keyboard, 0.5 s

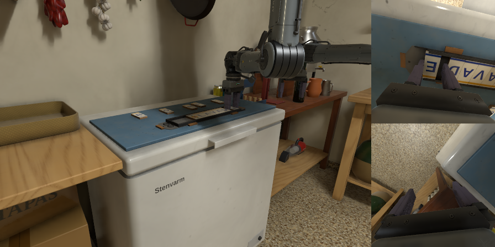R 527 207 1082, 0 100 0, -100 0 2, 94. L 211 242 976, 0 100 1, -78 1 -63, 45. Base. Camera 271, 0 31 95, 100 0 0

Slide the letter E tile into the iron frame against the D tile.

L> a4 r9 s3
